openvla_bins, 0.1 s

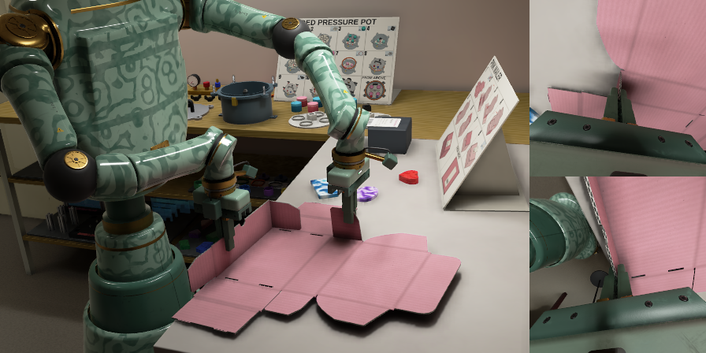R -78 139 1364, 9 92 38, 85 13 -51, 3. L 181 85 1399, 7 91 40, -51 37 -77, 3. Base. Camera 1480, -8 -92 -38

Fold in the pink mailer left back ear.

128 128 128 127 127 129 0 122 126 132 132 127 137 9 128 128 128
